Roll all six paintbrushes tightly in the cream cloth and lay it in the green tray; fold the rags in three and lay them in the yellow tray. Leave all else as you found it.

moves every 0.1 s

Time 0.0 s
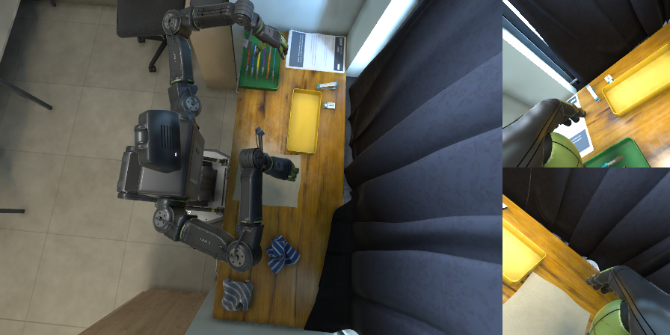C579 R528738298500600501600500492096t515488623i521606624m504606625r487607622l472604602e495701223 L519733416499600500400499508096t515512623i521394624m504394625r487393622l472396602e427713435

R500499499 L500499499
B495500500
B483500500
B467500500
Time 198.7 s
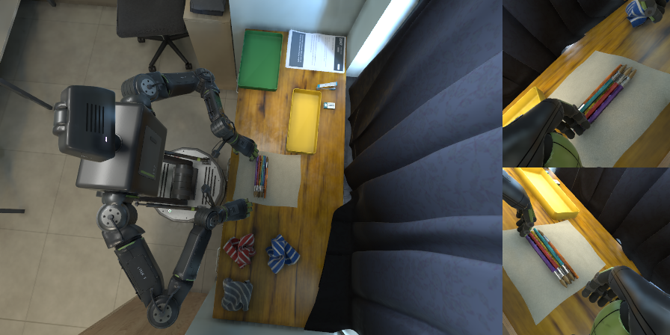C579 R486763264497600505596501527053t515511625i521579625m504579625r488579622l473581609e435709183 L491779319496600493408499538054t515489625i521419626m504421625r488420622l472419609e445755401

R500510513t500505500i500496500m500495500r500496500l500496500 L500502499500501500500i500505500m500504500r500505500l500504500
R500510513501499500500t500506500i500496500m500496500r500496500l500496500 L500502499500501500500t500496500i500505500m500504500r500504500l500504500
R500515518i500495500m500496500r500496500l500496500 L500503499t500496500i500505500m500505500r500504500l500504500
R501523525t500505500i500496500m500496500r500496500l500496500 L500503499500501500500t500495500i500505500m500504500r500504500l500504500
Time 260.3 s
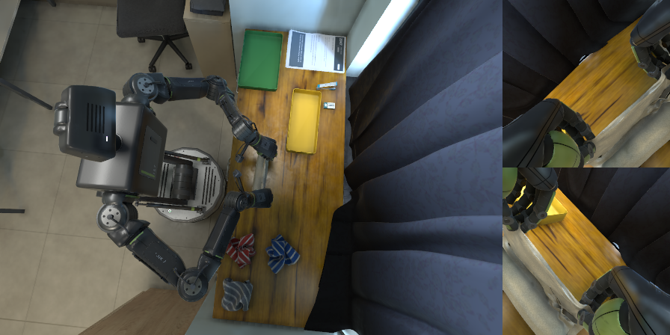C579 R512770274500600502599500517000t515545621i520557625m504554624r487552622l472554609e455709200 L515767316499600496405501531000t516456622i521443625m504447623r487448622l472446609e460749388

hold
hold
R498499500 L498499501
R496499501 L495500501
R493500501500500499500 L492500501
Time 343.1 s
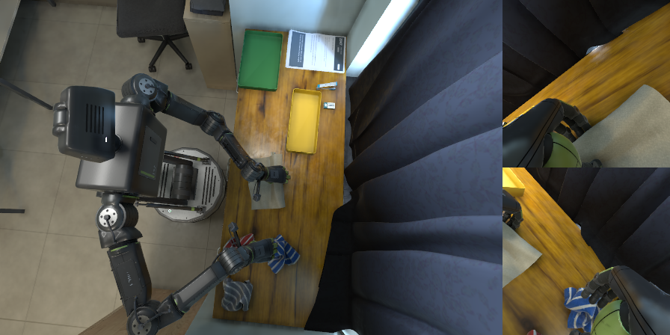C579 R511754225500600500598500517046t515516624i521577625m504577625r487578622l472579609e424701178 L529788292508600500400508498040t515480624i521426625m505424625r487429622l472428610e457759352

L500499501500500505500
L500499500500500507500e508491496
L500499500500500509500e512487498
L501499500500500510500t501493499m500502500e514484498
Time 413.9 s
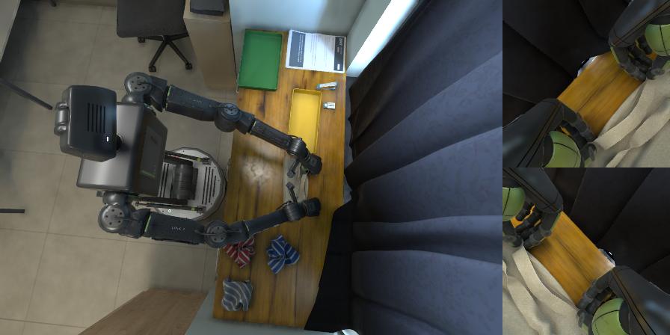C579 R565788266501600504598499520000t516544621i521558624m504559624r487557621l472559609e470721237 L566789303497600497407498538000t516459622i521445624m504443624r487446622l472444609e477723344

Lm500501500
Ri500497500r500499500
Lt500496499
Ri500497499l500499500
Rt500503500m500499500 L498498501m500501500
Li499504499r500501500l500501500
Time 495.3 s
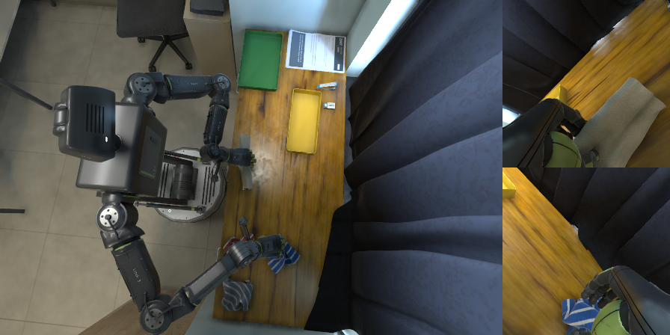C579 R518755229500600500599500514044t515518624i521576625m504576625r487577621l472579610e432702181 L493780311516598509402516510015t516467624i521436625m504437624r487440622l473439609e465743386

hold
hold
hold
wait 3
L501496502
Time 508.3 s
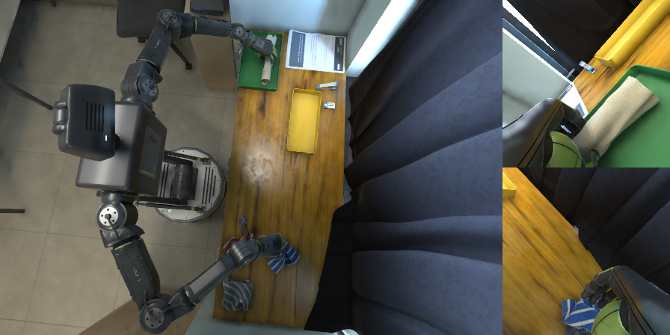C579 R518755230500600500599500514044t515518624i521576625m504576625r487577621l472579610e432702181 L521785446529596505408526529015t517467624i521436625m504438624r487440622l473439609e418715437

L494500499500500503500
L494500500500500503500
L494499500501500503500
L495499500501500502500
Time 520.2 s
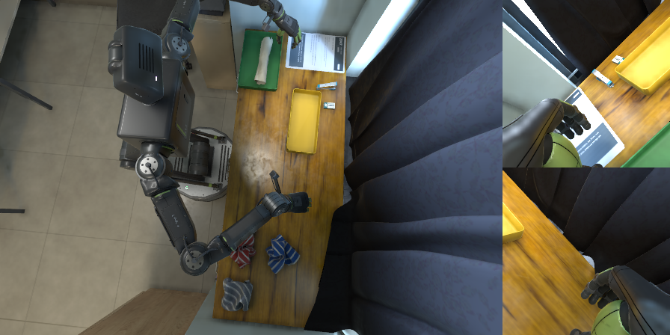C579 R545755268500600499599500514044t515518624i521576625m504576625r487577621l473579610e459702220 L540755446499600500404499528050t515485625i521421626m504420625r487419622l472418609e446707477

hold
hold
hold
hold
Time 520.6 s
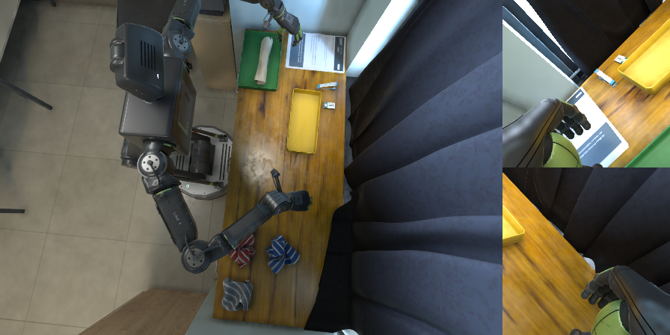C579 R546755270501600500599499514044t515518624i521576625m504576625r487577621l472579610e459702221 L541754448500600501404500528050t515485625i521421626m504420625r487419622l472418609e446706479

hold
hold
hold
hold
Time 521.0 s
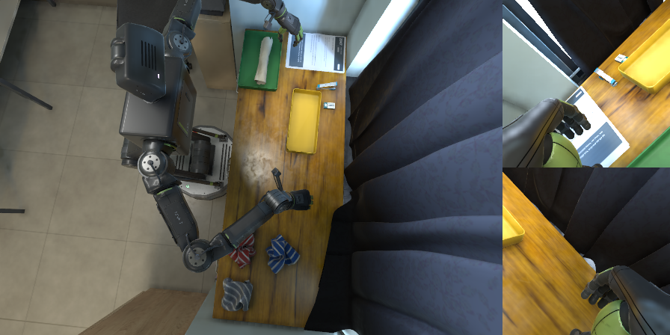C579 R547755270500600500599500514044t515518624i521576625m504576625r487577621l473579610e460702222 L542755449499600500404499528050t515485625i521421626m504420625r487419622l472418609e447707479

hold
hold
R496500496500501500500 L498498497498500500500
R492500493500502500500 L497498495496499501500t500501500
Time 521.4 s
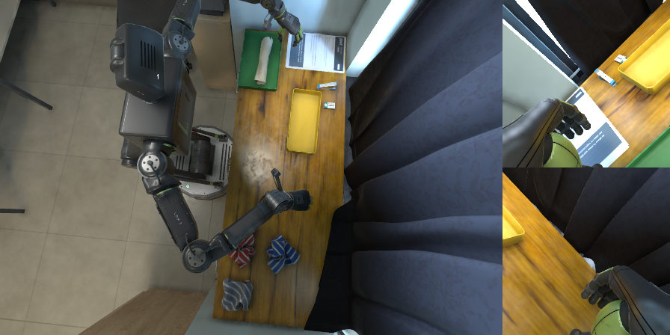C579 R546755270500600500599500513044t515518624i521576625m504576625r487577621l473579610e459702222 L541754448499600499404500528050t515485625i521421626m504420625r487419622l472418609e446707479

R487500489500503500500 L495496492494498501500
R484501485500504500500 L493495489492498501500i500499500m500499500l500499500
R480501481500506500500 L491494486490498501500t500501500
R477502478500507500500 L490494484488498502500i500499500r500499500l500499500
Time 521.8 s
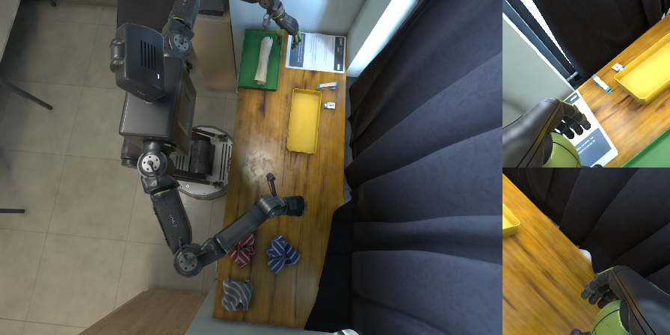C579 R541756265500600500600500508044t515518624i521576625m504576625r487577621l473579610e452703218 L539753444498599490403501525051t515486625i521420626m504420625r487419622l472418610e445705479

R476502477500507500500 L490494483487497502500t500501500i500499500
R475502477500507500500i500499500m500499500r500499500l500499500 L490495482487497502500t500502500i500499500m500499500l500499500
R476502477500507500500 L490495483487497502500i500499500r500499500
R476502477500507500500 L490494483487497502500i500499500m500499500l500499500
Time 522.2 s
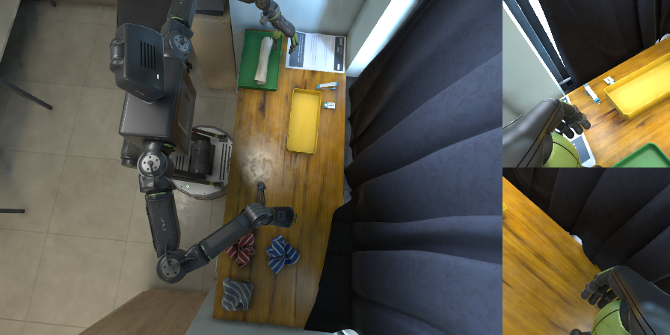C579 R531757255501600500600499498043t515518624i521576625m504576625r487577621l472578610e440703214 L535751436496596471402502521053t515487624i521419626m504419625r487419622l472416609e441703480

R476502477500507500500 L490494483487497503500i500499500
R475502477500507501500t501501500 L490495483487497503500t500501500i500499500m500499500r500499500l500499500
R476502478500507501500 L491496483487497502500i500499500
R476502478500507500500r500499500 L491496483487497502500t500501500i500499500m500498500r500498500l500499500
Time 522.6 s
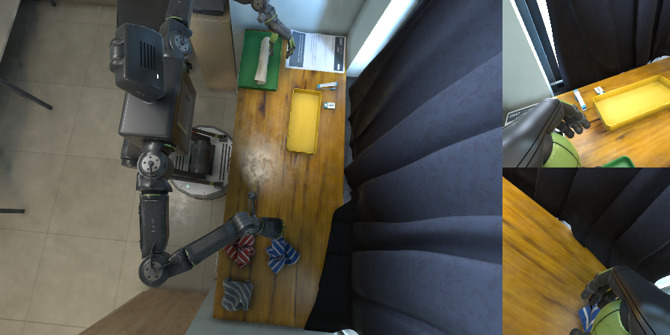C579 R519758244500600500599500486042t515518624i521575625m504575625r487576621l472578610e427703212 L531748427494587451401502515055t515489625i521418625m504418625r487418622l472415609e439700480

R476502477500506500500t500501500 L490495483487498502500i500499500m500499500
R476502477500506500500t500501500l500499500 L490495483488498502500t500501500i500498500m500499500l500499500
R477502477500507500500i500499500m500499500 L490496483488497502500i500499500
R477502478500507501500 L491496483487497502500t501501500i500499500m500499500
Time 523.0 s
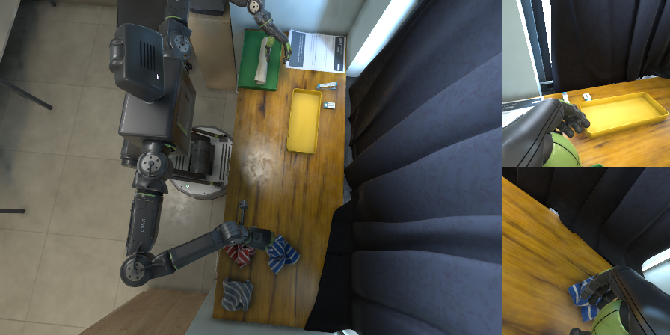C579 R509760234501600500597499476041t515519624i521575625m504575625r487575621l472577610e414702213 L527746419494576436401501511058t514489625i521416626m504417625r487416622l472414609e436697480

R479502481500506501500 L492496485488498502500
R483501484500505500500t500501500 L494497488491498502500
R488501488500504500500 L495498491493498501500t500501500
R492501491500503500500e490502501 L497498494495499501500
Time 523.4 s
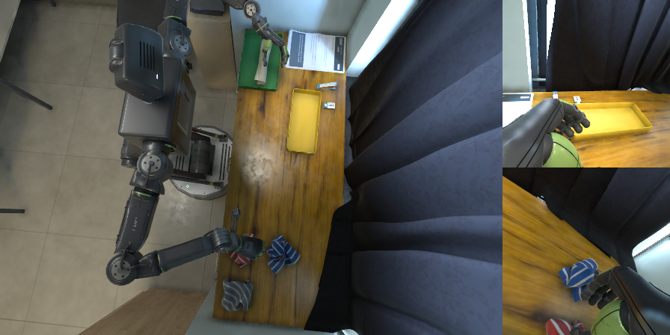C579 R501760227500600500595500469040t515519624i521574625m504574625r487575621l472577610e405701214 L524745413495566425400500507059t515490625i521416626m504416625r487416622l472414609e434696480

R496500495e494503501 L499498496
L500499498499500500500
L500500500
hold
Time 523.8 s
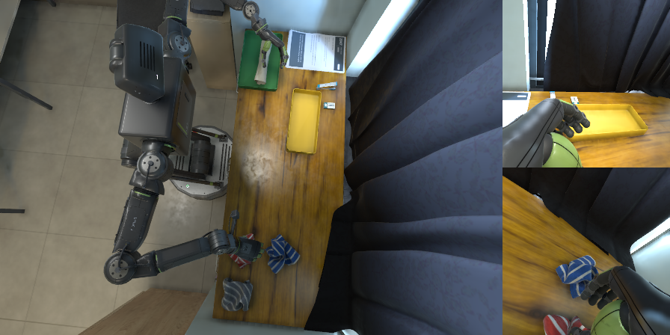C579 R500760226500600500595500467040t515520624i521574625m504574625r487575621l472577610e404701214 L523744412495564423400500507059t515490625i521416626m504416625r487416622l472414609e434696480

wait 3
L501500500
R501500500 L501501500
hold
hold
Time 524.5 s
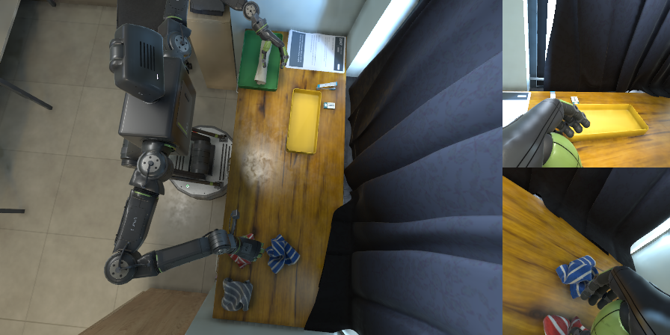C579 R500761226500600500595500467040t515520624i521574625m504574625r487575621l472577610e404701214 L524745412495564423400500507059t515490625i521416626m504416625r487416622l472414609e434696480

R500500500
hold
R499500499
R498501498
R496502498r500499500
R496503498500499500500
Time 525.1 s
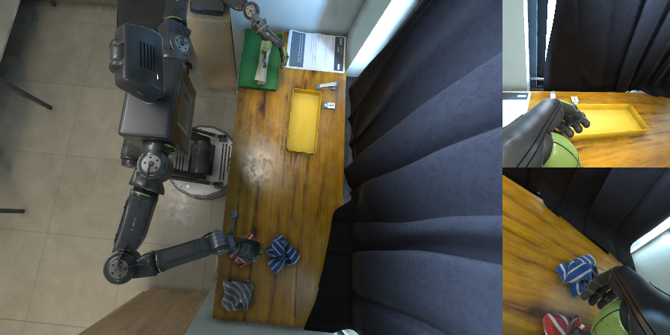C579 R499761225500600500595500467040t515520624i521574625m504574625r487575621l472577610e403701215 L524745412495564424400500507059t515490625i521416626m504416625r487416622l472414609e434696480

R496503498
R496503497
R495502497
R495502498500499500500
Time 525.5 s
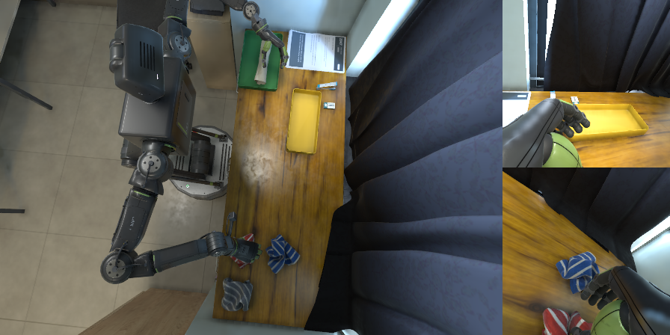C579 R498763224500600500595500468040t515520624i521574625m504574625r487574621l472577610e401701215 L524745412495564424400500507059t515490625i521416626m504416625r487416622l472414609e434696480

R496503498
R496503498
R496502497
R496502498
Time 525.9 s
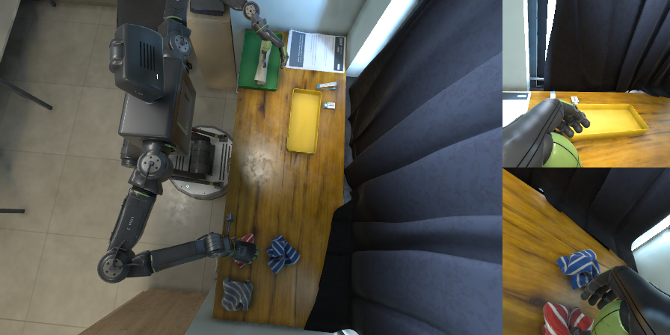C579 R496764223500600500595500469040t515520624i521574625m504574625r487574621l472577610e399701216 L524745412495564424400500507059t515490625i521416626m504416625r487416622l472414609e434696480

R496502498500499500500t500501500l500499500
R496503498t499500500i500499500m500499500
R496503497
R496502497
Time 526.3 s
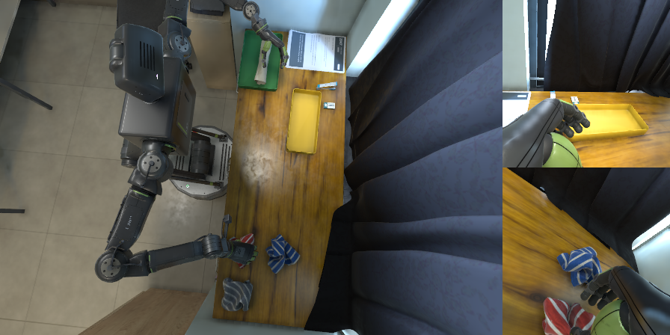C579 R494765222500600500595500470039t515520624i521574625m504574625r487574621l472576610e397700216 L523745412495564424400500507059t515490625i521416626m504416625r487416622l472414609e434696480

R496502498
R496503498500499501500
R496503498
R496503497
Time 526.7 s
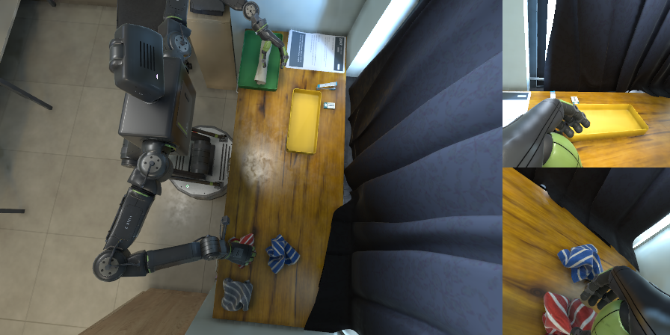C579 R492766221500600500596500471038t515520624i521574625m504574625r487574621l472576610e396700217 L523745412495564424400500507059t515490625i521416626m504416625r487416622l472414609e434696480

R496503497
R497503497500499500500
R497502498
R497502498
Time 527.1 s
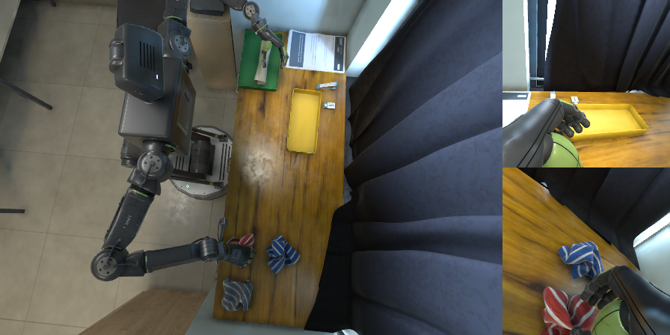C579 R490768220500600500596500472038t515520624i521574625m504574625r487574621l472576610e394699217 L523745412495564424400500507059t515490625i521416626m504416625r487416622l472414609e434696480

R496503499
R497504498
R497504499
R498505499e498503500
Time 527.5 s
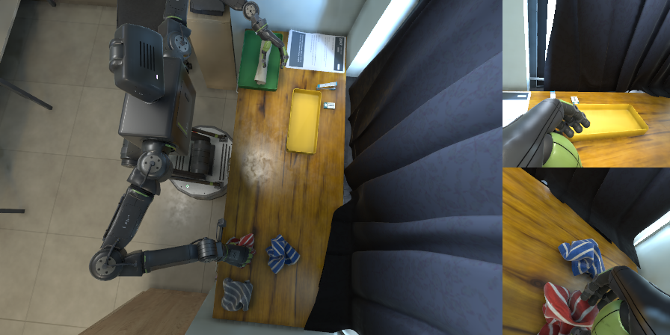C579 R489770219500600500596500472038t515520624i521574625m504574625r487574621l472576610e393699218 L523745412495564424400500507059t515490625i521416626m504416625r487416622l472414609e434696480

R498505499500499500500
R499504498
R498505499
R499505499
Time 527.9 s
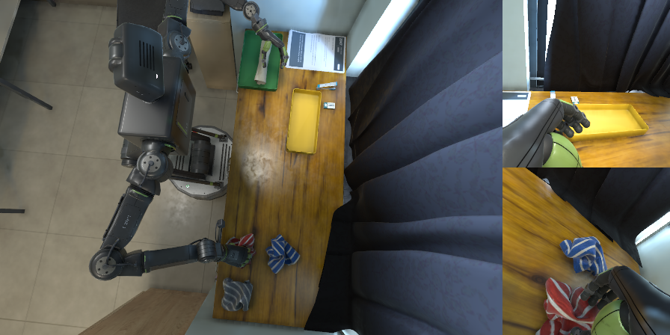C579 R488772218500600500596500473038t515520624i521574625m504574625r487574621l472576610e393700218 L523745412495564423400500507059t515490625i521416626m504416625r487416622l472414609e435696480

R500505499
R500505500
R500505500
R500506500
